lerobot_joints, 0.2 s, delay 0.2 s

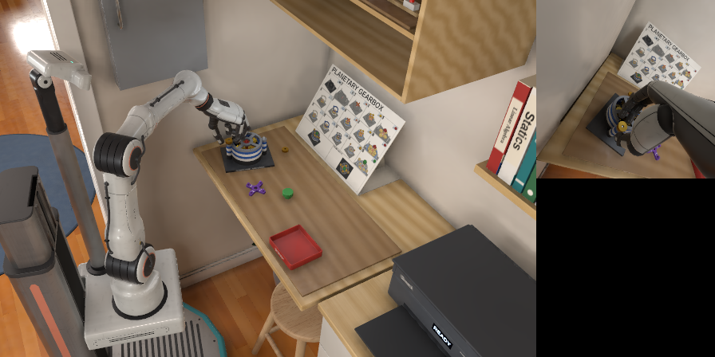R joints -59 3 99 -53 68 47, 429 443 109, 1 2 -100, 99 11 1, 33, tips 20 40 176, 34 94 177, 9 92 177, -14 57 85, -31 57 77. Torso joints 269. Base. Camera 215 -1037 1245, 18 73 -67, 97 -23 1
{"j1.pos": -59.4, "j2.pos": 2.6, "j3.pos": 98.6, "j4.pos": -52.9, "j5.pos": 68.4, "j6.pos": 47.5, "grip.pos": 24, "thumb_x.pos": 20.3, "thumb_y.pos": 39.5, "thumb_z.pos": 176.0, "index_x.pos": 33.6, "index_y.pos": 94.1, "index_z.pos": 177.3, "middle_x.pos": 8.6, "middle_y.pos": 92.5, "middle_z.pos": 177.3, "ring_x.pos": -13.9, "ring_y.pos": 57.1, "ring_z.pos": 84.9, "little_x.pos": -31.0, "little_y.pos": 57.1, "little_z.pos": 76.9, "t1.pos": 268.9, "forward.pos": 0.0, "left.pos": 0.0, "turn_left.pos": 0.0}

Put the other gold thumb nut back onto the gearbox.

{"j1.pos": -59.3, "j2.pos": 2.4, "j3.pos": 98.2, "j4.pos": -52.6, "j5.pos": 68.6, "j6.pos": 46.4, "grip.pos": 23, "thumb_x.pos": 21.0, "thumb_y.pos": 40.6, "thumb_z.pos": 176.0, "index_x.pos": 33.9, "index_y.pos": 92.7, "index_z.pos": 178.3, "middle_x.pos": 8.6, "middle_y.pos": 92.7, "middle_z.pos": 177.2, "ring_x.pos": -13.9, "ring_y.pos": 57.2, "ring_z.pos": 91.0, "little_x.pos": -30.1, "little_y.pos": 56.6, "little_z.pos": 82.5, "t1.pos": 268.9, "forward.pos": 0.1, "left.pos": 0.1, "turn_left.pos": 0.0}
